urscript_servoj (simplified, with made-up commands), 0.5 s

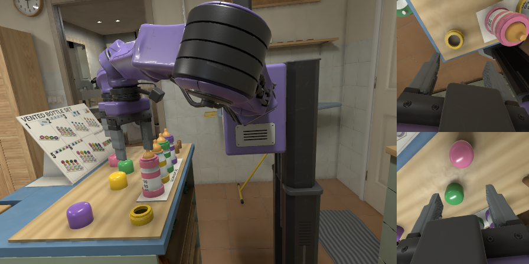R joints 118 20 64 78 90 97 -135, 559 -80 161, 0 0 -100, -41 -91 -1, 72. L joints 153 74 46 134 -30 -114 60, 351 266 184, 0 0 -100, -52 -85 0, 71. Torso joints 730. Base. Camera 137 784 344, 10 -97 -23, -99 -8 -8
right: servoj([2.0635, 0.3430, 1.1084, 1.3631, 1.5732, 1.6934, -2.3590])
right: rq_move(60)
left: servoj([2.6739, 1.2992, 0.8023, 2.3357, -0.5156, -1.9884, 1.0449])
left: rq_move(61)
set_torso([0.730])
set_base([0.000, 0.000, 0.0000])

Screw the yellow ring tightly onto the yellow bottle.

right: servoj([2.0619, 0.3424, 1.1080, 1.3623, 1.5729, 1.6924, -2.3588])
left: servoj([2.6189, 1.4480, 0.6752, 2.3858, -0.7497, -1.9451, 1.7557])
set_base([0.000, 0.000, 0.0001])
